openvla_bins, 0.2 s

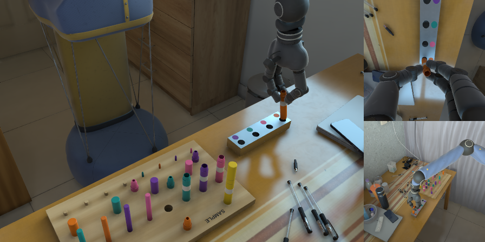R 289 -71 978, 13 75 65, -57 -48 67, 4, tips 0 -14 175, 15 13 177, -15 13 177. Base. Camera 686, 0 -77 -64

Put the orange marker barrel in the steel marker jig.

128 132 131 130 126 131 0 128 128 128 128 128 128 128 128 128 128 128 128
